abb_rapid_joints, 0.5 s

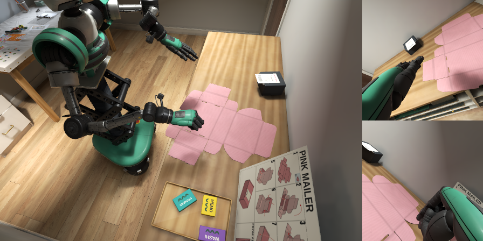R joints 16 41 2 102 35 -39 7, 618 -375 918, 53 0 -85, 85 4 53, 0, tips 21 44 80, 17 48 125, 6 44 74, -10 40 66, -22 39 60. L joints 91 18 -76 104 50 -97 78, 495 -49 1012, 0 0 -100, -100 0 0, 29, tips 57 -103 74, 26 -141 101, 5 -153 102, -18 -144 98, -40 -123 85. Torso joints 242. Base. Camera 616 -870 1591, -9 61 -79, 100 7 -6
T_ROB_R: MoveAbsJ [15.7,40.7,1.6,101.9,34.5,-39.5,6.7], vmax, fine, tool0;
T_ROB_R: g_MoveTo 0.0;
T_ROB_R: Set_thumb [21.1,44.2,80.3];
T_ROB_R: Set_index [17.2,48.0,124.5];
T_ROB_R: Set_middle [6.1,43.8,74.2];
T_ROB_R: Set_ring [-9.8,40.0,66.1];
T_ROB_R: Set_little [-21.9,38.6,59.5];
T_ROB_L: MoveAbsJ [91.2,17.7,-76.4,103.6,49.9,-97.3,78.3], vmax, fine, tool0;
T_ROB_L: g_MoveTo 28.7;
T_ROB_L: Set_thumb [57.1,-103.2,74.3];
T_ROB_L: Set_index [26.4,-140.7,100.5];
T_ROB_L: Set_middle [4.6,-153.1,101.9];
T_ROB_L: Set_ring [-17.8,-144.5,97.7];
T_ROB_L: Set_little [-39.9,-123.1,85.1];
Set_torso [241.9];
Set_base [0.0,0.0,0.0];

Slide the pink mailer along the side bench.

T_ROB_R: MoveAbsJ [15.6,38.4,2.8,101.2,35.3,-40.2,4.2], vmax, fine, tool0;
T_ROB_R: Set_thumb [21.4,44.8,80.1];
T_ROB_R: Set_index [16.8,48.0,124.5];
T_ROB_R: Set_middle [6.1,43.8,74.1];
T_ROB_R: Set_ring [-10.2,40.6,65.7];
T_ROB_R: Set_little [-21.8,38.6,59.5];
T_ROB_L: MoveAbsJ [91.2,17.7,-76.4,103.6,49.9,-97.2,78.3], vmax, fine, tool0;
T_ROB_L: g_MoveTo 28.0;
T_ROB_L: Set_thumb [57.2,-103.9,74.2];
T_ROB_L: Set_index [27.1,-143.5,96.8];
T_ROB_L: Set_middle [4.5,-153.1,101.8];
T_ROB_L: Set_ring [-17.9,-144.6,97.5];
T_ROB_L: Set_little [-40.1,-122.3,85.7];
Set_base [-0.1,0.0,0.0];
